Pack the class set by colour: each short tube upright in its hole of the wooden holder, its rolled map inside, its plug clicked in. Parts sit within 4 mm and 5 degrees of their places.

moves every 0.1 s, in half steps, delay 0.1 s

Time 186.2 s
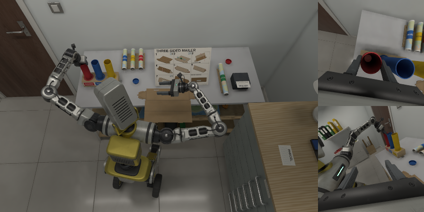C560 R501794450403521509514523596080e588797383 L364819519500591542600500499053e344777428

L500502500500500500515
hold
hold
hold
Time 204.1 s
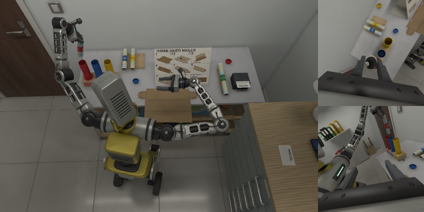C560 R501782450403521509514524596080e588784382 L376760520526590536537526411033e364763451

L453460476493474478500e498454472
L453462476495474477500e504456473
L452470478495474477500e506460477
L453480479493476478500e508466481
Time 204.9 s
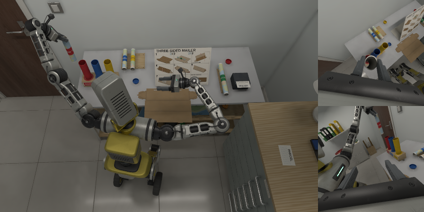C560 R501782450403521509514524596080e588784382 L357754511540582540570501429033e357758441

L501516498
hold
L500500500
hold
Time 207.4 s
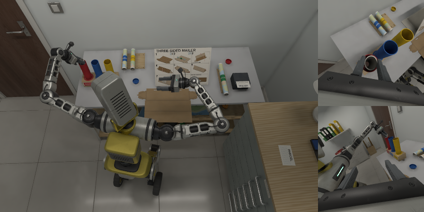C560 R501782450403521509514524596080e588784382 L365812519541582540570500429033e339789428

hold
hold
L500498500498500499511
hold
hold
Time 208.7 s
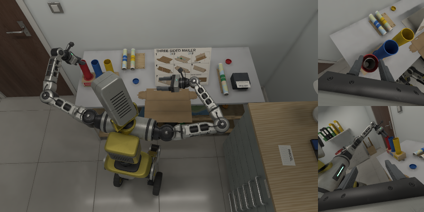C560 R501782450403521509514524596080e588784382 L366812519541582540570499429044e339789429

hold
hold
hold
hold
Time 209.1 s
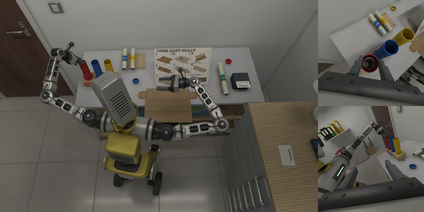C560 R501782450403521509514524596080e588784382 L366812519541582540570499429044e339789429

hold
hold
hold
hold
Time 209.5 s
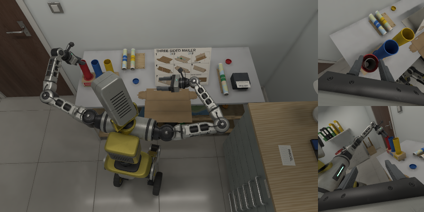C560 R501782450403521509514524596080e588784382 L366812519541582540570499429044e339789429

L500498500
L500488500
L502472501
L508448503500498503500
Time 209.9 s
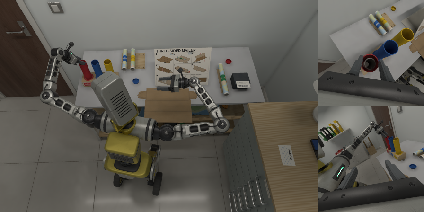C560 R501782450403521509514524596080e588784382 L366810519541582540570499429044e339788429

L518428506501494506500e514474522
L544432517500484507500e521468530
L569450527500476510500
L584484533503472512500
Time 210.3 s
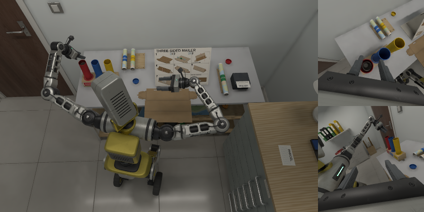C560 R501782450403521509514524596080e588784382 L373797522534584543576503435044e344782436

L590512535503470512503
L590534532501468513500
L587542533502468514500
L584548530503470512500
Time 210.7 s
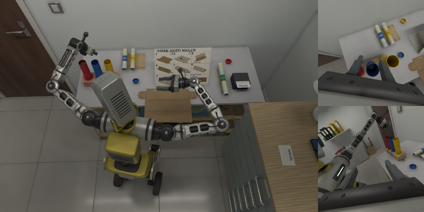C560 R501782450403521509514524596080e588784383 L392800529514585550588512455047e352780446

L582552529502472511500e556490549
L581556528502472511500e566490552
L576560527502472511500
L573566525502474511500
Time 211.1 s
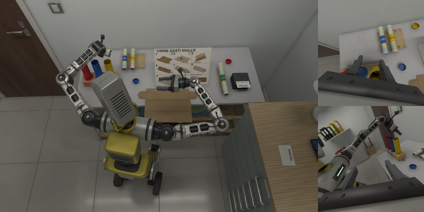C560 R501782450403521509514524596080e588784383 L411812536494585553594522475047e367779458

L571568524502476511503
L567572523501476508500
L561578521501478508500
L552586517501482508500e582534526
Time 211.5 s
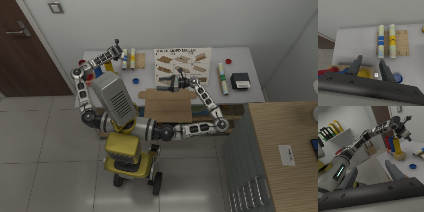C560 R501782450403521509514524596080e588784383 L426828542478583550595529494050e386784467

L545592513503486507500e577536520
L532588510502490504500
L520582507500494503500
L510560503500496500500
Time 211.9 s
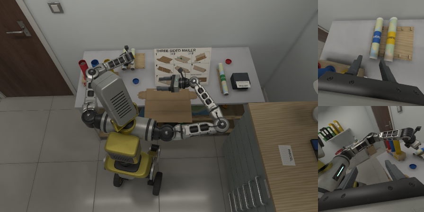C560 R501782450403521509514524596080e588784382 L435848544469582549594534504050e400793470

L504536501
L500514500
hold
L500500500
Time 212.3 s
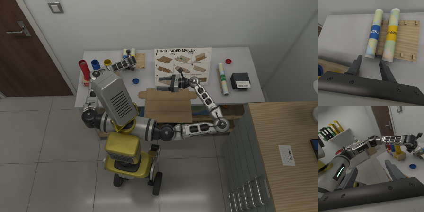C560 R501782450403521509514524596080e588784382 L436855545468582548594534505050e401796470

hold
L500502500
L496510502
L489522505502502501500
L481538509
L478552514
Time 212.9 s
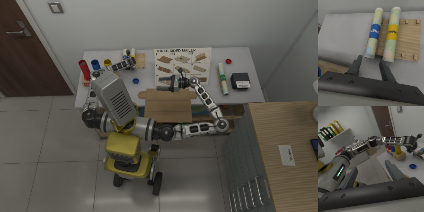C560 R501782450403521509514524596080e588784383 L434858545468581549594534504050e401798470

L481550513
L486540512
L491528509
L492520504
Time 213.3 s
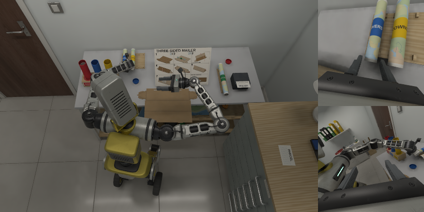C560 R501782450403521509514524596080e588784383 L430869548468581549594534504050e402804469

L495510504
hold
hold
L501498498500500500482
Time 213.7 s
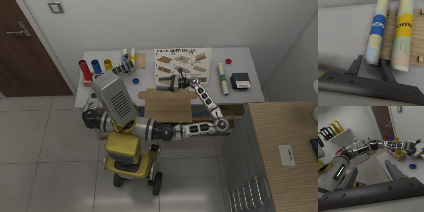C560 R501782450403521509514524596080e588784383 L429870549468581549594534504050e402805469

hold
L500500500
hold
L500500500
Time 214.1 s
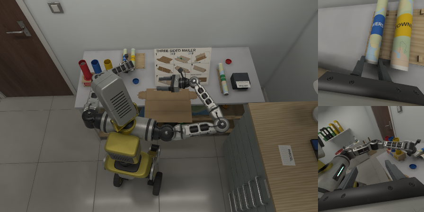C560 R501782450403521509514524596080e588784383 L429870549468581549594534504033e402805469

hold
L500500500500500500497
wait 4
L500486500
L500468500e493474503
L497442500500498497500
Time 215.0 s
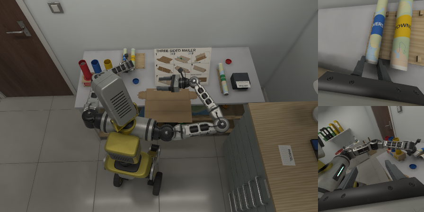C560 R501782450403521509514524596080e588784383 L429867549468581549594534504033e401802470

L494422501497494493500
L487424501493486485500
L482436502492478477500
L478454504491474474500
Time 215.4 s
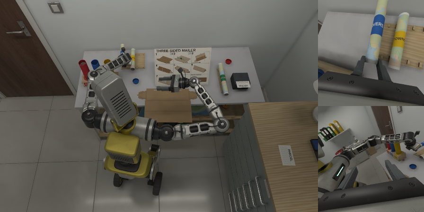C560 R501782450403521509514524596080e588784382 L427851549473586542596524513033e397794470

L478468504491474474500
L479476502491474474500
L480480503491474474500
L480484503491474474500
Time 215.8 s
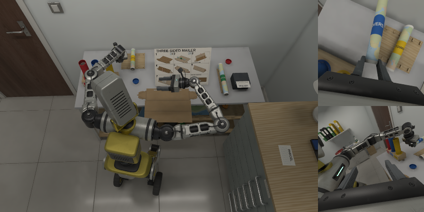C560 R501782450403521509514524596080e588784382 L422845549484594531595506531033e395793470

L480484503491474474500
L480484503491474474500
L482484502493474475500
L482480502492476477500
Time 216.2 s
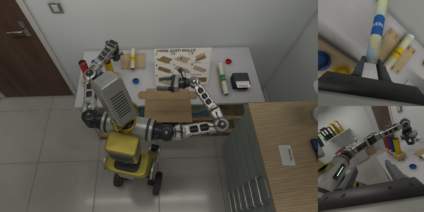C560 R501782450403521509514524596080e588784382 L418842550498597523586490550033e394792469

L480476500491476474500
L482472497491474474500
L481466496491474474500
L482460494491474474500
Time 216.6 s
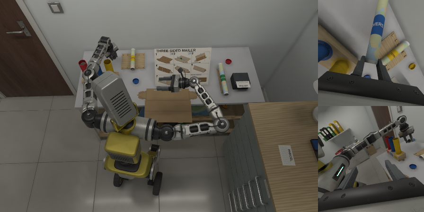C560 R501782450403521509514524596080e588784382 L414835549513598517572478566033e393789469

L481456492491474474500
L481452489491474474500
L480446486491476474500
L482440484491476474500
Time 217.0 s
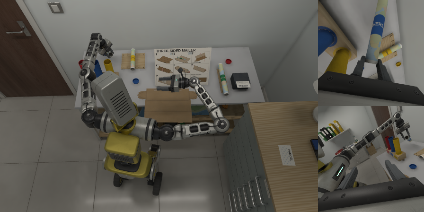C560 R501782450403521509514524596080e588784382 L409825547530594515552471581033e388786468

L480436483491474474500
L480432480491474474500e459476485
L481426479491474474500e458474483
L481420474491474474500
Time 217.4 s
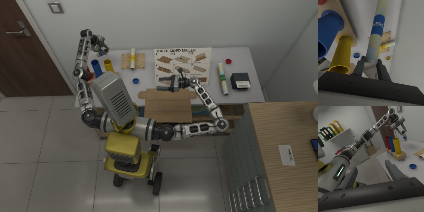C560 R501782450403521509514524596080e588785383 L405809543545588517528469591033e379781464

L480416473490476473500
L478412472490476473500
L481408472491474474500
L480404469491474474500
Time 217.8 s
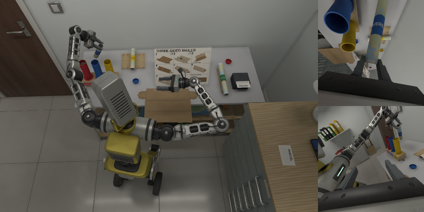C560 R501782450403521509514524596080e588785383 L401790537559578521503472596033e371777460

L479404468491476474500
L479404468491476474500
L479404468491474474500
L479408470491474474500
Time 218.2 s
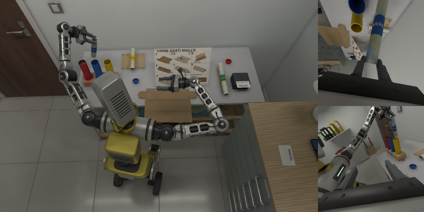C560 R501782450403521509514524596080e588785383 L396768529568567529479480596033e365772455

L479416470490474473500e474480474
L478430469490474473500
L476446471491476474500
R500500500 L480486476493480478500
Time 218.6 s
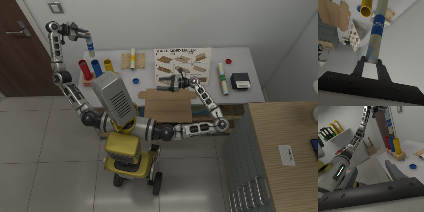C560 R501782450403521509514524596080e588784382 L391752522574555538458494591033e358770449

L486524482494484484500
L491538489497490490500
L498532496
L503518500
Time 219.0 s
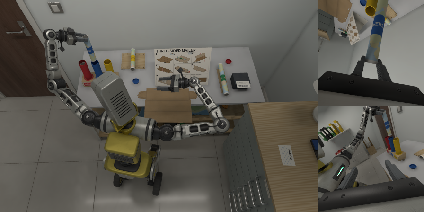C560 R501782450403521509514524596080e588784382 L389758520575550543450499587033e349779443

L500506500
hold
hold
L499510502498500499500
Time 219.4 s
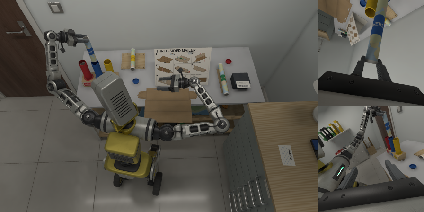C560 R501782450403521509514524596080e588784382 L389759520575550543451499587033e349780443

L496522502
L494532501
L498540499
L500550500
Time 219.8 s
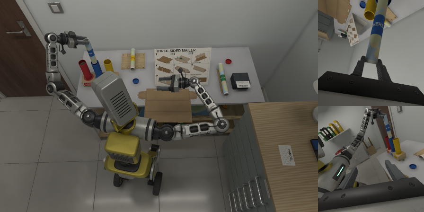C560 R501782450403521509514524596080e588784382 L388765520575550543450500587033e347784441

L500558500
L500572500
L498586499
L498594499
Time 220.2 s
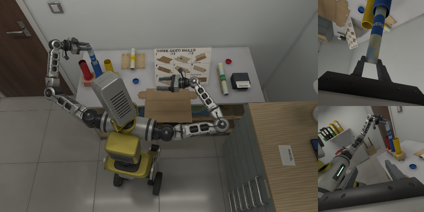C560 R501782450403521509514524596080e588784382 L388781520575550543450500587033e342790434

L500596500
L500594500
L500588500
L498572499
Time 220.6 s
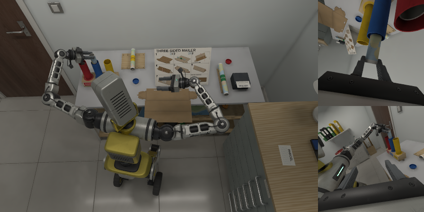C560 R501782450403521509514524596080e588784382 L388802520575550543450500587033e338795428

L498554499
L500536500
L500524500
hold
